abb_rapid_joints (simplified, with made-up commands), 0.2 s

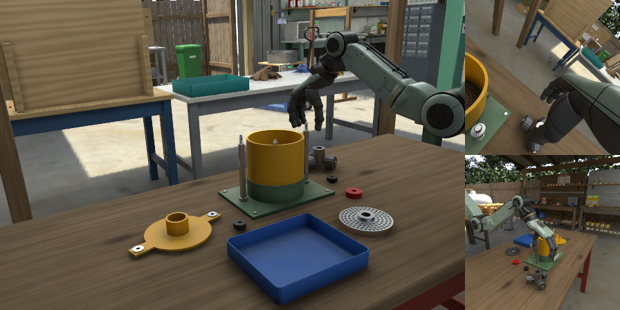R joints 17 40 80 0 -88 0, 768 -187 160, -6 2 -100, 96 -29 -7, 74, tips 19 11 149, 27 102 150, 5 105 150, -16 104 146. Torso joints 625. Camera 217 865 459, 60 -74 -32, -79 -62 -4
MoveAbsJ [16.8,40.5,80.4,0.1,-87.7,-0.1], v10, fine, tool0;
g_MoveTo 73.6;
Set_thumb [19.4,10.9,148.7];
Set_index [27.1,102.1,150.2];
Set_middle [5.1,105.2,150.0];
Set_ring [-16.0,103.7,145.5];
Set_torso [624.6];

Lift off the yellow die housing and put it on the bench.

MoveAbsJ [13.0,45.1,77.8,-1.7,-93.0,3.1], v300, fine, tool0;
g_MoveTo 55.1;
Set_thumb [19.4,21.4,148.7];
Set_index [27.1,91.1,150.2];
Set_middle [5.1,94.2,150.0];
Set_ring [-16.0,92.7,145.5];
